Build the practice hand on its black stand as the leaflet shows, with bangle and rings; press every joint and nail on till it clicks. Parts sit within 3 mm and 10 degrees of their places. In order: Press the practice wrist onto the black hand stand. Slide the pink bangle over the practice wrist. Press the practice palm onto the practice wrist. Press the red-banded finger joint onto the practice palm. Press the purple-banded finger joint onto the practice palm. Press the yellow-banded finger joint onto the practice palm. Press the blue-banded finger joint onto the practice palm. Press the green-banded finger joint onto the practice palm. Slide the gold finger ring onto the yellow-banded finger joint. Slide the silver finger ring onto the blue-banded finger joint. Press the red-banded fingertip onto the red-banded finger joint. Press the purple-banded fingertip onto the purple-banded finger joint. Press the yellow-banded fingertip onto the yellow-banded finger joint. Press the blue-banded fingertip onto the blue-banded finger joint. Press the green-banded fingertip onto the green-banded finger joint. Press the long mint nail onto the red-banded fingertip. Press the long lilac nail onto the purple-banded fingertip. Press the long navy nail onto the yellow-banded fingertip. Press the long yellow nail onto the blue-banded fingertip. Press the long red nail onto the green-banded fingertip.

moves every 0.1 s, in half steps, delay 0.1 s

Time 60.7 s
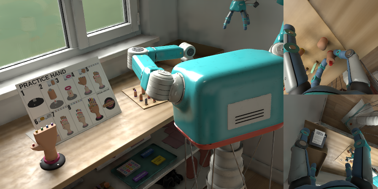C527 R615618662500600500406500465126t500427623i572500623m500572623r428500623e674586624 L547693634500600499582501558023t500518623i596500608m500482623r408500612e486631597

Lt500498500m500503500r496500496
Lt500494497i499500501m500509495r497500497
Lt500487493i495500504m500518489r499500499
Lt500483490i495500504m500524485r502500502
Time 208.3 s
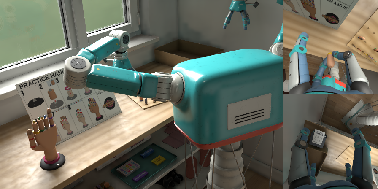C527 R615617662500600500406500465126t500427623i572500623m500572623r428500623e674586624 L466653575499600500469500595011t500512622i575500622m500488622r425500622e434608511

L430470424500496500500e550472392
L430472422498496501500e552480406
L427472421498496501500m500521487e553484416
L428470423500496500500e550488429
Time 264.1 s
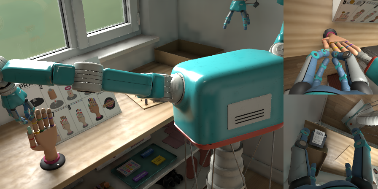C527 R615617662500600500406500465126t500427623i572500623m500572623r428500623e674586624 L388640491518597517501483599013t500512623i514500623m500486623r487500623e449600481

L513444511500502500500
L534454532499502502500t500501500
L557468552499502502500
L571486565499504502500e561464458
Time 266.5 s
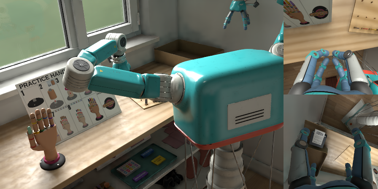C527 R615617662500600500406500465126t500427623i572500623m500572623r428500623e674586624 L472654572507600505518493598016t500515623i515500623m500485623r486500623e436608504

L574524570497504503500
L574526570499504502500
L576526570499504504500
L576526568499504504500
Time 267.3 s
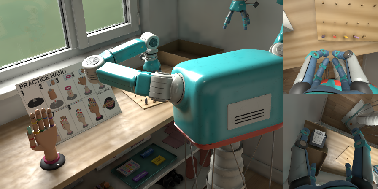C527 R615617662500600500406500465126t500427623i572500623m500572623r428500623e674586624 L504667603502600501524498597016t500515623i515500623m500485623r486500623e443627565

L566532564499502502500
L557534554501502502500
L548534543501502502500
L533536528
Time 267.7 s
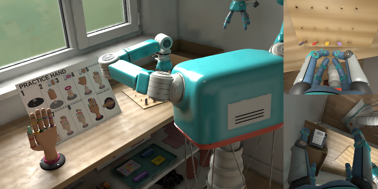C527 R615618662500600500406500465126t500427623i572500623m500572623r428500623e674586624 L519674617500600499526501597016t500515623i515500623m500485623r486500623e457632581

L520536517500502500500
L509528508
L502516501
L501508498
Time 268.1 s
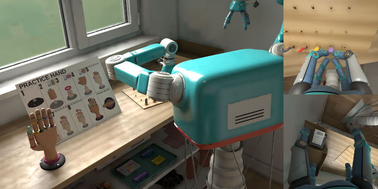C527 R615617662500600500406500465126t500427623i572500623m500572623r428500623e674586624 L524682622500600499527501596016t500515623i515500623m500485623r486500623e463636585

hold
L499498498
L499496498
hold
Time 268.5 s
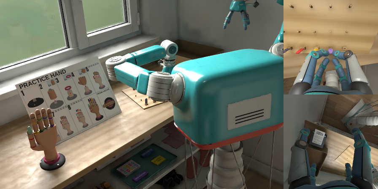C527 R615617662500600500406500465126t500427623i572500623m500572623r428500623e674586624 L524684622500600499527501596016t500515623i515500623m500485623r486500623e462637585

hold
L500506500
L500514500
L499516498
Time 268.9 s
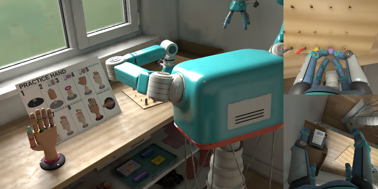C527 R615617662500600500406500465126t500427623i572500623m500572623r428500623e674586624 L524684622500600499527501596016t500515623i515500623m500485623r486500623e462637585

L501514498
L501510498
L500506500
L500502500
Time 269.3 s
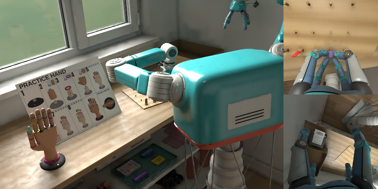C527 R615617662500600500406500465126t500427623i572500623m500572623r428500623e674586624 L524688622500600499527501596016t500515623i515500623m500485623r486500623e462639585

hold
hold
Lt500496500i496500500m500504500r504500500
Li495500500m500505500
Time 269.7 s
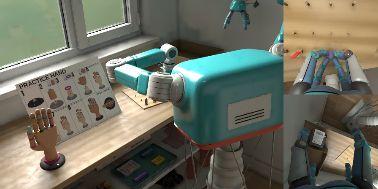C527 R615617662500600500406500465126t500427623i572500623m500572623r428500623e674586624 L524689622500600499527501596016t500515623i515500623m500485623r486500623e462639585

Lt500495500r505500500
Lt500495500i495500500m500505500r505500500
Lt500496500i495500500m500505500r505500500
Lt500495500i495500500m500505500r505500500
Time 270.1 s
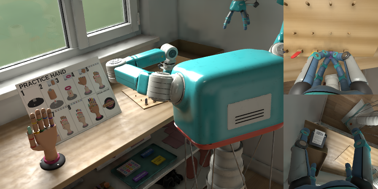C527 R615617662500600500406500465126t500427623i572500623m500572623r428500623e674586624 L524689622500600499527501596006t500510623i510500623m500490623r490500623e462639585

Lt500494496i490500494m500510494r510500494
Lt500480485i472500477m500528477r528500477
Lt500471473i461500457m500540457r539500457
Lt500469470i460500452m500541451r540500451
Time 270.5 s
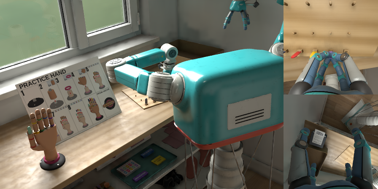C527 R615617662500600500406500465126t500427623i572500623m500572623r428500623e674586624 L524688622500600499527501596001t500507623i507500623m500492623r492500623e462639585

L501494498t500470471i461500453m500540452r540500453
L501482498t500471472m500540453
L502470499r539500454
L500468500t500471473
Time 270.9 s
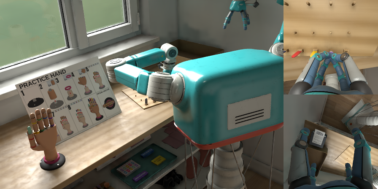C527 R615617662500600500406500465126t500427623i572500623m500572623r428500623e674586624 L524687622500600499527501596000t500505621i506500622m500493622r493500622e462639585

L499474498
L501484498
L501492498
hold
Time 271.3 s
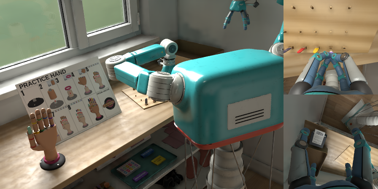C527 R615617662500600500406500465126t500427623i572500623m500572623r428500623e674586624 L524682622500600499527501596000t500505621i506500622m500493622r493500622e462636585

hold
L496484495
L490470488
L473456470502498499500
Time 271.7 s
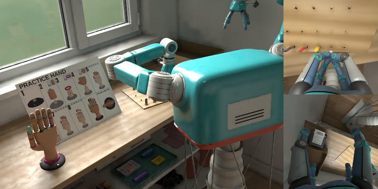C527 R615618662500600500406500465126t500427623i572500623m500572623r428500623e674586624 L523680621500600499527501596000t500505621i506500622m500493622r493500622e462635585

L453448453
L441448440500496500500
L435454433
L430460431498496501500
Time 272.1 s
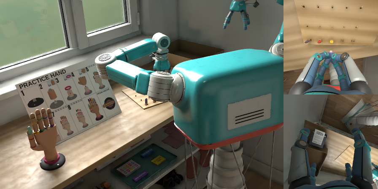C527 R615617662500600500406500465126t500427623i572500623m500572623r428500623e674586624 L512670611500600500525500597000t500505621i506500622m500493622r493500622e453630577

L430462429498496501500
L429462427500496500500e446468407
L430464429500496500500
L430464429498494501500
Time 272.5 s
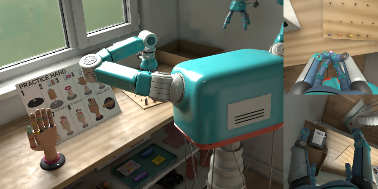C527 R615617662500600500406500465126t500427623i572500623m500572623r428500623e674586624 L497662595500600500522500598000t500505621i506500622m500493622r493500622e439624558

L428464429498494501500
L428464429
L430466429500496500500
L430466429501494502500
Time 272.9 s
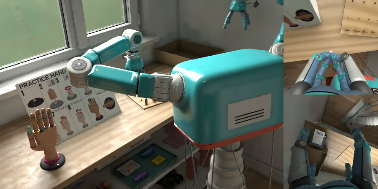C527 R615617662500600500406500465126t500427623i572500623m500572623r428500623e674586624 L480655580500600500518500598000t500505621i506500622m500493622r493500622e432617532

L430464429499494502500
L430462429498494501500
L430464429500494500500
L427464427500496500500e572448382
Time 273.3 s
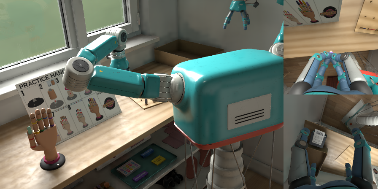C527 R615617662500600500406500465126t500427623i572500623m500572623r428500623e674586624 L465647565499600499513501599000t500505621i506500622m500493622r493500622e437606502

L427464427500496500500
L428464429500496500500
L430464429501494502500
L430464429499494502500
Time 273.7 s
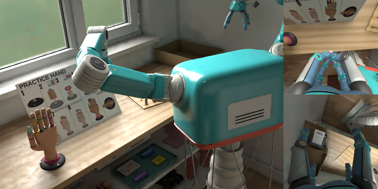C527 R615617662500600500406500465126t500427623i572500623m500572623r428500623e674586624 L449640549500600500510500599000t500505621i506500622m500493622r493500622e453597479

L427464427498496501500
L428464429500496500500
L428466429501496502500e521506477
L429466427499496502500
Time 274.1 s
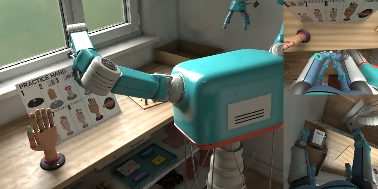C527 R615617662500600500406500465126t500427623i572500623m500572623r428500623e674586624 L433632534500600500506500600000t500505621i506500622m500493622r493500622e462595470

L427466427498496501500
L428468429498496501500
L430472429498496501500
L433480432500496500500t500472474i461499452r539499454
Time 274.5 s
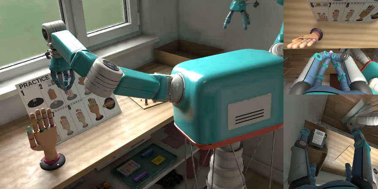C527 R615617662500600500406500465126t500427623i572500623m500572623r428500623e674586624 L417626518500600499503501600000t500505621i506500622m500493622r493500622e464596468

L436492437501496502500
L454514455
L474530474
L488536489
